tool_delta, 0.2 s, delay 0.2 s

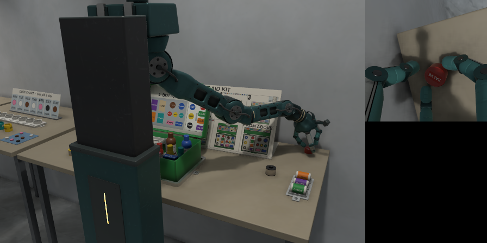R 546 554 1244, 39 91 12, -88 41 -26, 43, tips 0 -20 153, 30 17 152, -30 17 153. Base. Camera 1391, -1 33 94, 100 3 0

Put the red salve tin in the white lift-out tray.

R499505511500500500500t500500500i500499500m500500500 B500500500
